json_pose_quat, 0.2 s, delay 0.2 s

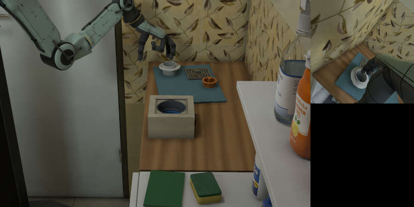R 309 579 89, 1 0 -100, 84 54 1, 102, tips 18 -6 149, 28 110 150, 5 120 150, -14 47 74. Camera 1079 -980 809, -39 79 -48, 90 44 -1
{"arm": {"position": [0.309, 0.579, 0.089], "rotation": [0.005, 0.480, 0.877, 0.006], "gripper": 0.102, "thumb": [0.018, -0.006, 0.149], "index": [0.028, 0.110, 0.150], "middle": [0.005, 0.120, 0.150], "ring": [-0.014, 0.047, 0.074]}}

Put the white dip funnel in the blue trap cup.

{"arm": {"gripper": 0.115, "thumb": [0.014, -0.034, 0.137], "index": [0.028, 0.111, 0.150], "middle": [0.005, 0.126, 0.150], "ring": [-0.014, 0.045, 0.071]}}
